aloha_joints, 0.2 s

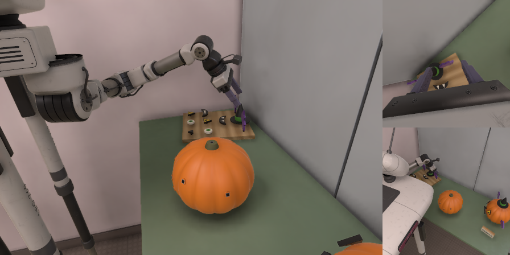R joints -67 79 71 115 110 82 -4, 791 65 177, 55 -15 -82, -57 -79 -24, 71. Torso joints 606. Base. Camera 344 -637 476, 30 84 -46, 93 -37 -6
[-1.164, 1.372, 1.236, 2.010, 1.918, 1.427, -0.066, 0.65, 0.606, 0.000, 0.000, 0.000]

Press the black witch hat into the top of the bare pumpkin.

[-1.146, 1.357, 1.224, 1.830, 1.879, 1.411, -0.054, 0.61, 0.606, 0.000, 0.000, 0.000]
